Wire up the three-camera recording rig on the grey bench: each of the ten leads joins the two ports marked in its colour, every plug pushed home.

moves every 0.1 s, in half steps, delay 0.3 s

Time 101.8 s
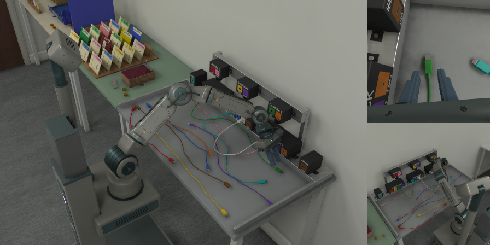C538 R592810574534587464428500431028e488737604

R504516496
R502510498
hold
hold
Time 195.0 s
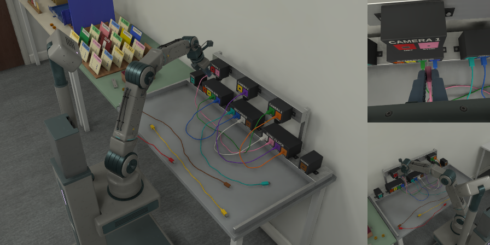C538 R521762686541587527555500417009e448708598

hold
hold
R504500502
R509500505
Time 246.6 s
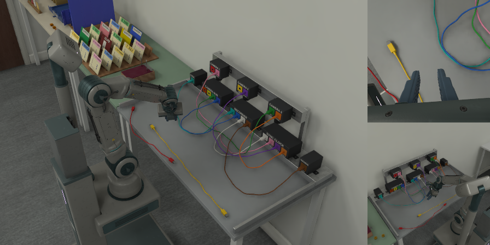C538 R473790632500588548599495509028e411699556

R451526529502464504500
R451530529502466504500
R452538527500474504500
R458544526500482502500
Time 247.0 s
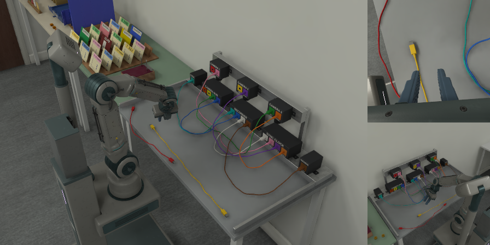C538 R463794638484587546593499536028e416699559

R470540521500490502500
R483532514
R493518507500500500500
R496508500
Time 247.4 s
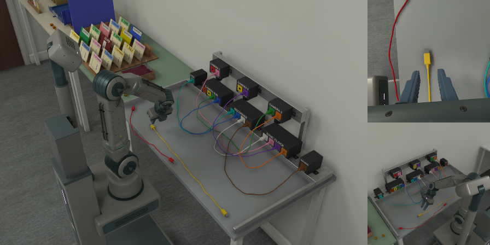C538 R454802643474587543586500551028e423698564

hold
R502500500
hold
hold
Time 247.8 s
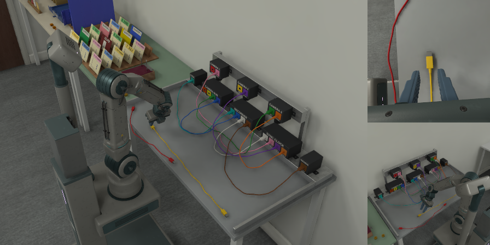C538 R452805644474587543586500552028e425698567

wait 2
R496508504
R493518511
R490532519500502500500
R488540523
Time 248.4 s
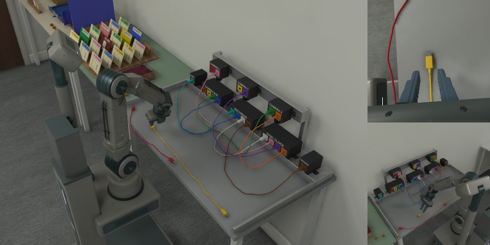C538 R452805645474587543586500552028e425698567

R488540519500502500500
R491534513500502500500
R495524507
R498514504
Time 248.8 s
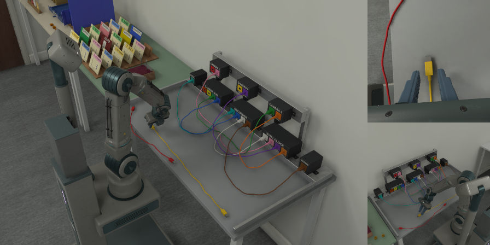C538 R450811648474587543586500551028e430699572

R500506502
hold
hold
R500502502500500500472
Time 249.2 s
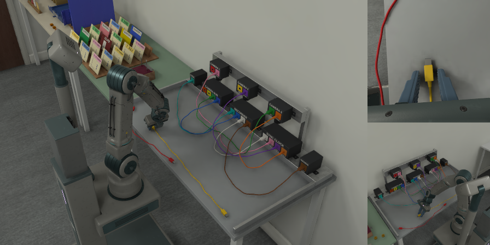C538 R449817650475587543587500550028e433700576

hold
hold
hold
hold
hold
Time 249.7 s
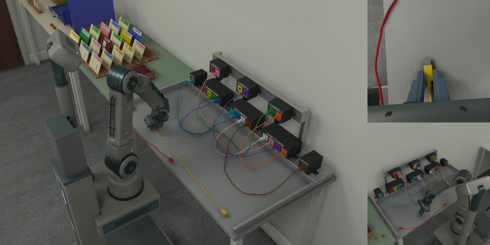C538 R449817650475586543587500550013e433700576

R500496498
R500486498
R504466500500506500500
R510448501500512500500
R517434506500522500500
R523430514498530500500
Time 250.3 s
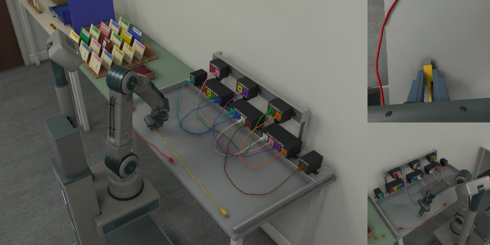C538 R449816650475587543587500550013e433700575

R528430521498534500500
R535436531500536498500
R540444538500536498500
R545450544500536500500
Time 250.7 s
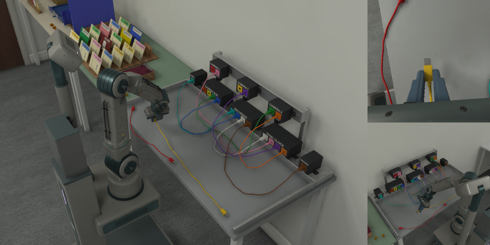C538 R452805651480587546592500540013e425698567

R547458550500536500500
R550466553500538500500
R552474555500538500500
R554480557500538500500
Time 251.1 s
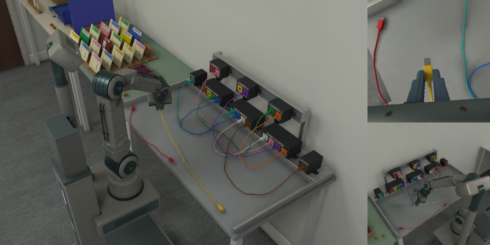C538 R460791659494587549599500513013e422698565

R556486557500536498500
R556490557500536498500
R556496557500538500500
R558502555500538500500
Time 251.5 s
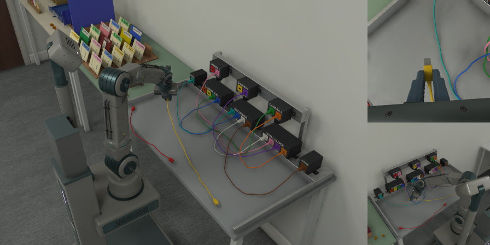C538 R471785670507587548599500486013e428699571

R560508554500536498500
R559512550500536498500
R559518548500538500500
R559524546500538500500
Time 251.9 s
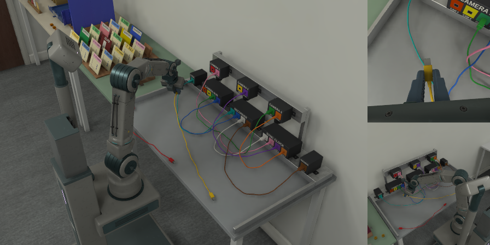C538 R481784680518587545593500464013e437701582

R560532540500536498500
R558538536500536498500
R557544526500536500500
R554548521500532500500
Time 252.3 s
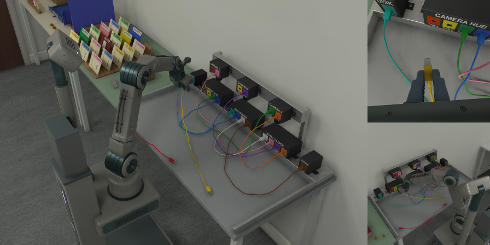C538 R495787692530588537578500438013e443706595

R548548513500524498500
R537542508500516498500
R526530503500508500500
R516518502
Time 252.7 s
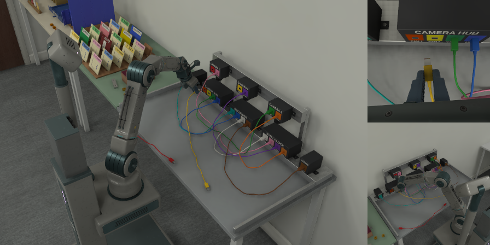C538 R507796699538588528561499421013e448713609

R506508503
R502502502
hold
hold
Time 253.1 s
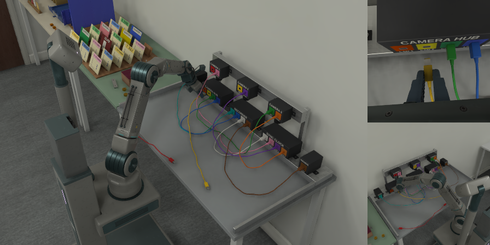C538 R513803700540588525555499416013e450718614

hold
hold
R491500495498500502500
R481498488497500506500
R468496479493500513500
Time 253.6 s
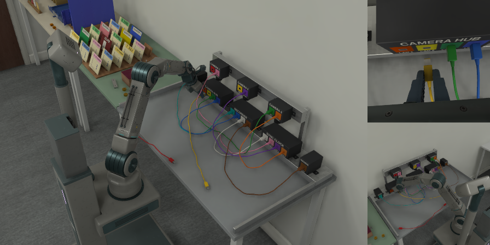C538 R513803700540588525555499416013e451718614

R461496474488502519500
R463496474484502524500
R468494479481500528500
R474492481479500532500
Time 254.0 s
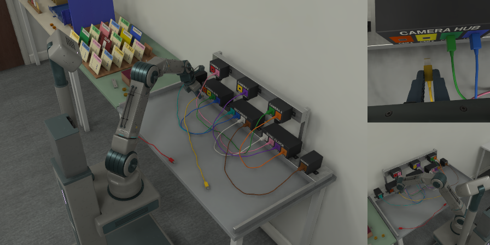C538 R508803697535591522555500416013e450717613

R474492484479500534500
R474494484479500532500
R474494484479502532500
R474494484479502532500
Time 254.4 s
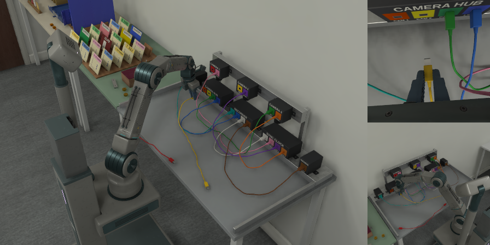C538 R502802693515598509554499416013e454718612

R476492482479500532500
R474492482479500532500
R474490482479500532500
R474490482481500530500
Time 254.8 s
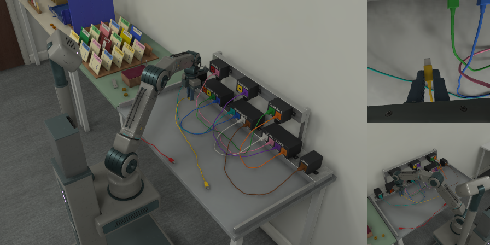C538 R497800689493600494554499416013e460724616

R476488484482500526500
R483488490
R494490497500502500500
R502490502511500485500
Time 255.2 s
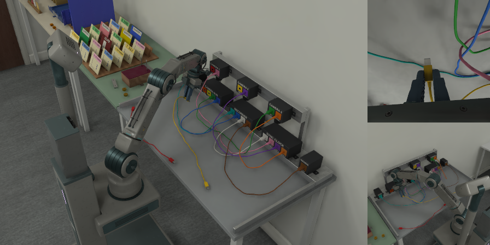C538 R491798686471594480555499416013e466731621

R511490505518500474500
R513488509521500470500e470450463
R517486508521500468500e468452461
R519490510521498468500e466458465
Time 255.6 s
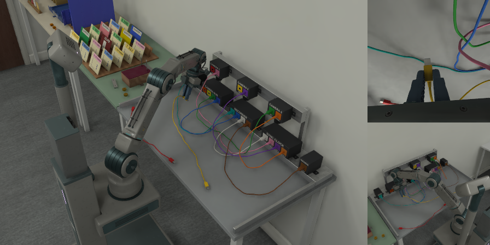C538 R490796685474595482555499416013e465730620

R520496514521498466500
R528504517521500466500
R532510521521500468500
R536514522521500468500
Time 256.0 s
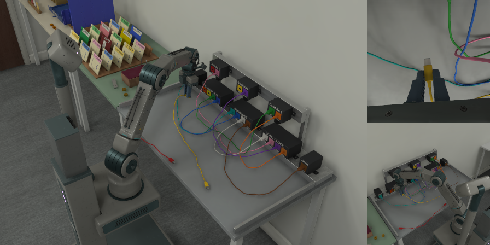C538 R494794688496600497555499416013e459720613

R539514524521500468500
R537516524521500468500
R539516524519500470500
R532516523516498474500
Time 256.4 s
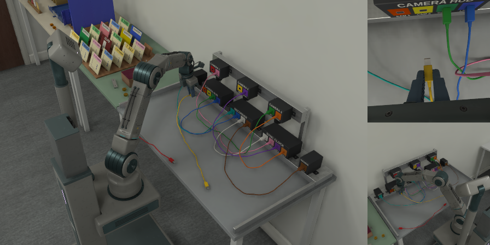C538 R501796692520597512554499416013e453716609

R530516521512498481500
R526518516
R523518514
R519516510
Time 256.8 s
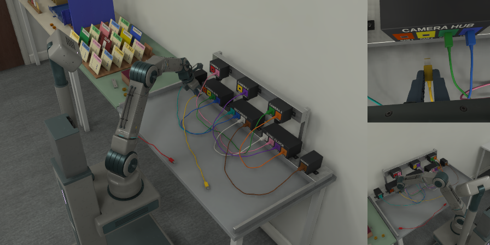C538 R508800697538590523555499416013e450715610

R513510509502500500500
R507504505
hold
hold
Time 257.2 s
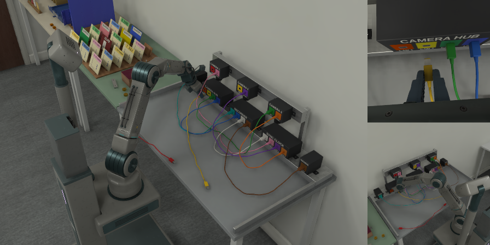C538 R512803700540588525555499416013e451717613

hold
R504498502
R508498503500502500500
R511498507502502500500
R513498507504502500500
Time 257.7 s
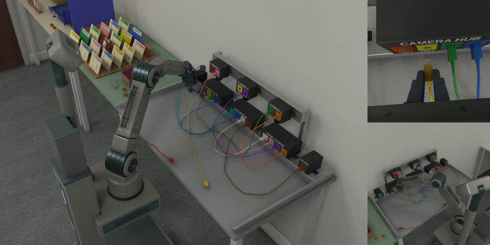C538 R513803700540588526555500416013e452718614

R513498507
R513500507
R513500509
R515500511
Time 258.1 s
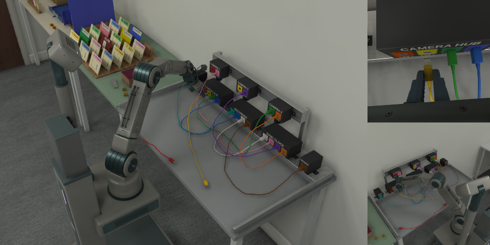C538 R515803702541588526554501416013e453719615

R515500509
R515500509
R511500505500500498500
R509502505
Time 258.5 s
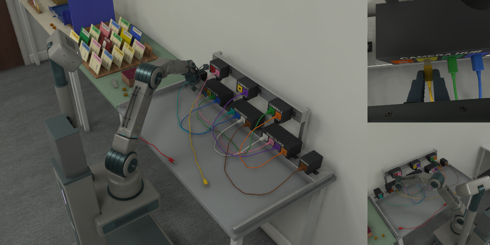C538 R518803703540588527553501416013e455721616

hold
R508502503
R511502505
R517504508
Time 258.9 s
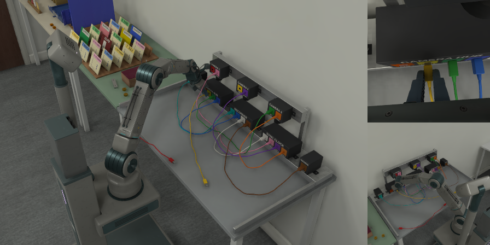C538 R518803704540588526553500415013e455722617

R521506512
R517506508
hold
R508502503
R500500498
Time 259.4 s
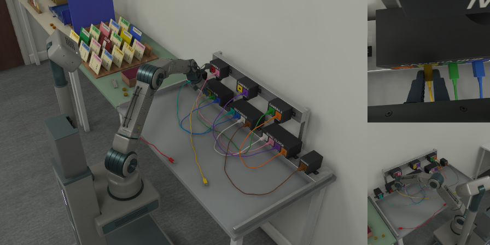C538 R519803704540588526554500416013e456722617

hold
R500500496
R500500498
hold
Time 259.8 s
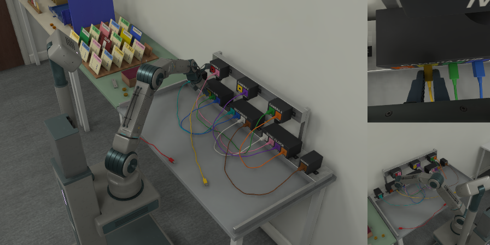C538 R519803704541587526554501416013e456722617

R500500498500502500510
hold
R498498498
R496492498
R494486497
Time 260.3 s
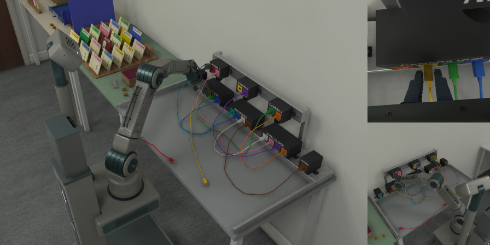C538 R519803704541587527553501415023e455722617

R486476499
R478470502
R469462513
R466458518
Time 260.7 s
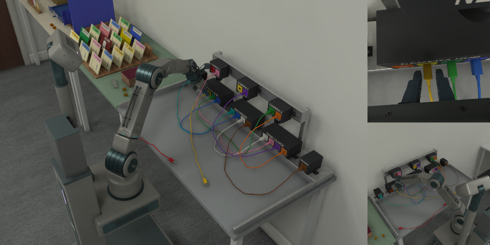C538 R519802704541587527553501415023e455721616

R462450506500504500500
R460440484500510500506
R461438456500520500500
R461444434498528500500
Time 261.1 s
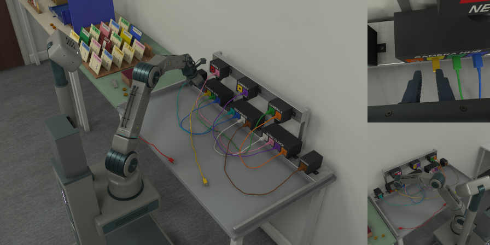C538 R513795706541587527553501415023e451719615

R467454415498534500500
R474462406500538500500
R482472401500540498500
R488480399500540498500
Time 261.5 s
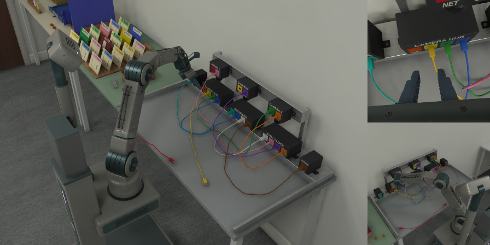C538 R505783698544587521542501409029e443712608

R492486396498538500500
R495490394498538500500
R499496394500540500500
R502500395500540500500
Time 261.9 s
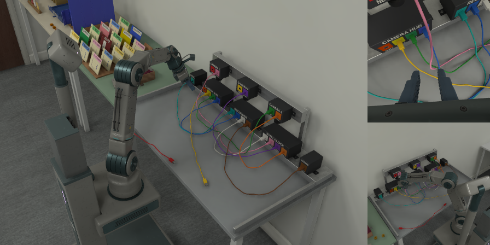C538 R501777681548587510519501402029e436705596

R505502393498538500500
R506506395498538500500
R506510397500538500500
R508512397500540500500
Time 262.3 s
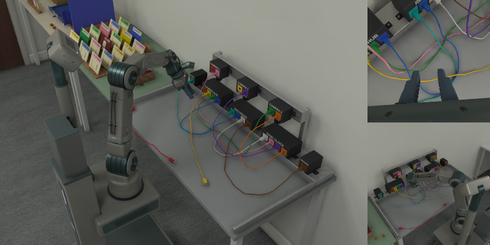C538 R500775656549587495488501401029e432701585

R510514397498540500500
R512516396498538500500
R512520398498538500500
R512522398500538500500
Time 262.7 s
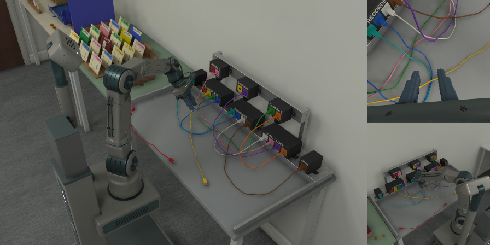C538 R501777637546587483465501406029e430699575

R512526400500538500500
R512528398498538500500
R512530400498538500500
R512532402500538498500
